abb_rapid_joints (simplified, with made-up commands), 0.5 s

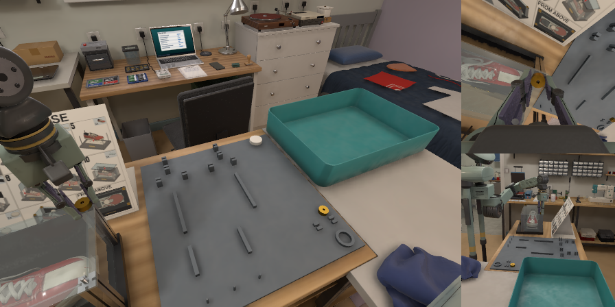R joints -77 106 63 117 63 105 112, 589 90 191, 0 -1 -100, 34 -94 1, 24. Torso joints 617. Base. Head -29 41. Camera 230 -41 534, 66 -36 -66, -48 -88 0
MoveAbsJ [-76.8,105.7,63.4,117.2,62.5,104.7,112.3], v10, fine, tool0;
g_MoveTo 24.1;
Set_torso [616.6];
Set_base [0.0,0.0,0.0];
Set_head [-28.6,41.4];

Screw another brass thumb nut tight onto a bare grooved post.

g_MoveTo 36.2;
